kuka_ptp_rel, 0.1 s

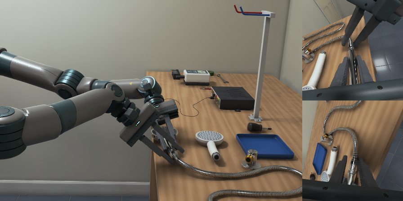R joints 83 59 -83 106 -138 68 144, 769 -405 33, 75 -15 -65, -66 -9 -74, 33. L joints 72 -19 -39 33 -104 59 -72, 771 -332 25, 13 -85 -51, -96 2 -27, 25. Torso joints 558. Camera 495 -1458 529, 18 94 -29, 98 -17 4

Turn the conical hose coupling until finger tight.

R: PTP_REL {A1 0.93, A2 -0.61, A3 -0.09, A4 -0.87, A5 2.37, A6 1.12, A7 -1.44}
R: GRIP(0.0)
L: GRIP(0.1)
